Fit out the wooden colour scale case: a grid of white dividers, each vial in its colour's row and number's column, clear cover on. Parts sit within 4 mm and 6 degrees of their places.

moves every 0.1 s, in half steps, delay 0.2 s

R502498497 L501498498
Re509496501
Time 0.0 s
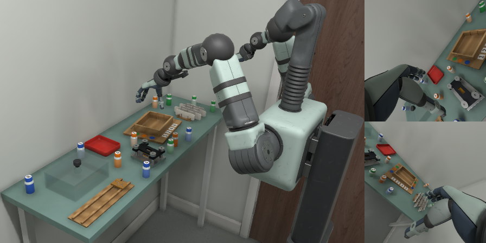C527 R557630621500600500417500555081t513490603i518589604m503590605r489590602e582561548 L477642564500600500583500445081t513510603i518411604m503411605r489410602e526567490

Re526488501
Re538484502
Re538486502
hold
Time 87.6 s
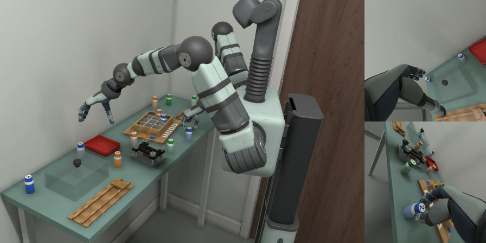C527 R518694618496600499401496485020t512522604i520555605m505555605r492533556e544583620 L434642523500600500599500486081t513510603i518411604m503411605r489410602e511567477

Rt502519494i499490498m500490497
R504496498r500500498
R502480497i499490498r500500498
R501460498i498490497m499492497r500500498
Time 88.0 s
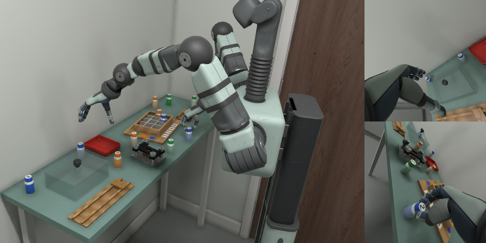C527 R518694618496600499401496485017t513525604i520555605m506554604r492534553e544583620 L434642522500600500599500486081t513510603i518411604m503411605r489410602e511567477

R498434499500496500500r500500498e474454443
R492416501500492500500e470446425
R468416507500486500500r500500498
R444430517500484500500
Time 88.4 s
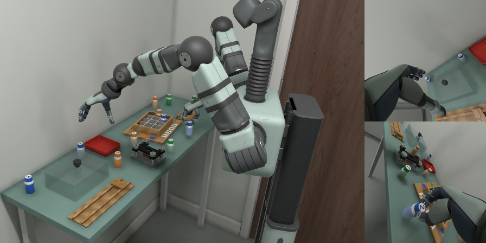C527 R518684618496600499402496483017t513525604i520555605m505553605r492534550e542577613 L435642523500600500599500486081t513510603i518411604m503411605r489410602e511567477

R426458529500482500500
R413482534500482500500r500501498
R410496535500484500500
R416498529500484500500
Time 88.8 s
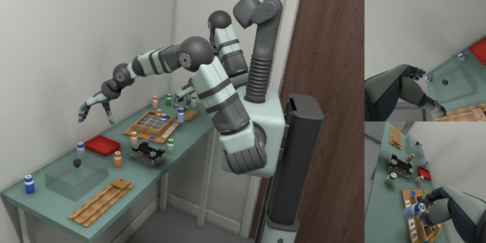C527 R505672622497600499404497471016t513525604i520555605m505553605r492534549e538569601 L434642522500600500599500486081t513510603i518411604m503411605r489410602e511567477

R431500522502486501500
R444502517502490501500t501517494r500501500
R466504510502494501500
R481506506
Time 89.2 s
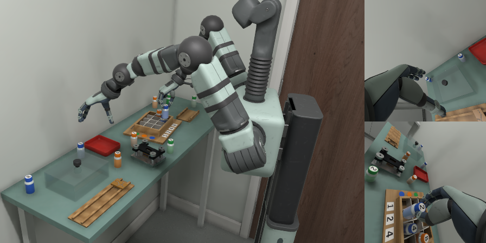C527 R488672629498600499408497460016t513525604i520555605m505553605r492535547e532575605 L434642523500600500599500486081t513510603i518411604m503411605r489410602e511567477

hold
R500500500
hold
R502498497
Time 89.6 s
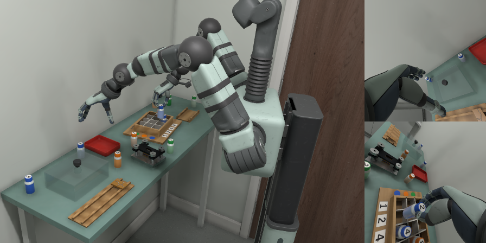C527 R483673630497600499409497459016t512525604i520555605m505553605r492536547e530578607 L434642523500600500599500486081t513510603i518411604m503411605r489410602e511567476

R502500497
R503512502496502502500
R504528508492504504500
R504546505
R502556501
R502554497
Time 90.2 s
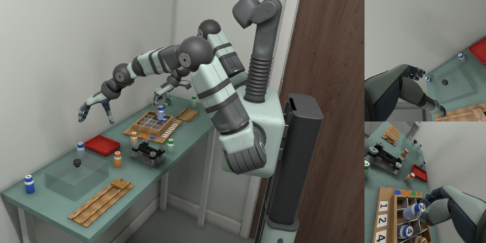C527 R484677631496600496408495460016t512525604i520555605m505553605r492536547e530581610 L434642522500600500599500486081t513510603i518411604m503411605r489410602e511567477

R502544497
R502530497
R502518497
R502508497
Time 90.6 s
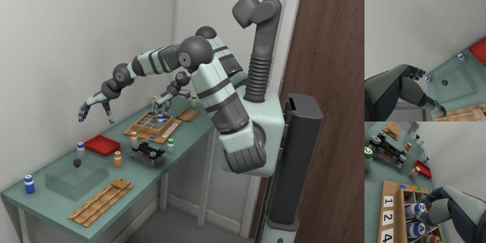C527 R484688631496600495408494460016t512525604i520555605m505553605r492536547e527588615 L434642523500600500599500486081t513510603i518411604m503411605r489410602e511567476

hold
hold
hold
R501502498t500508498i500495499m500496499
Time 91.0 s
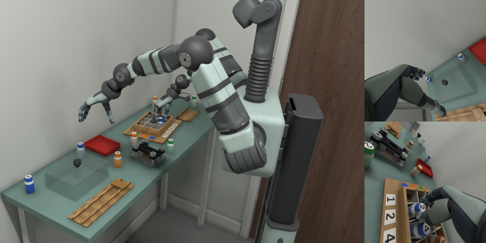C527 R484691631495600496408494460016t512525604i519555605m505553605r492536547e527590616 L435642522500600500599500486081t513510603i518411604m503411605r489410602e511567476

Rt500501500i500500501m500500501
R504502498t500499500i500501500m500501500
hold
Ri500501499m500501499
R502496497t500499500i500501500m500501500
R502480497t500495500i499505500m500506500
